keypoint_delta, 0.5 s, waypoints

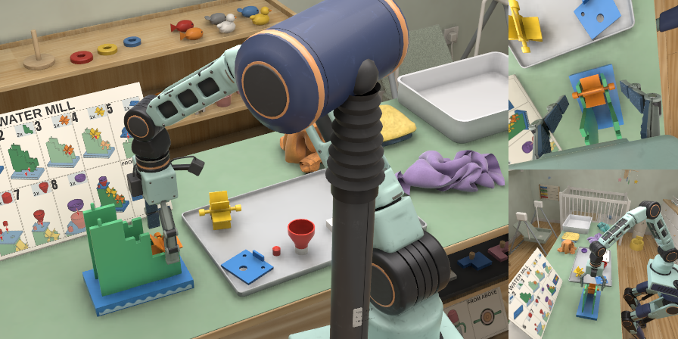R -218 976 1275, 0 100 1, 39 1 -92, 114. Base. Camera 1070, -2 54 84, 100 3 0

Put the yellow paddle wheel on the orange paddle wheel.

R520474533473500485528501516
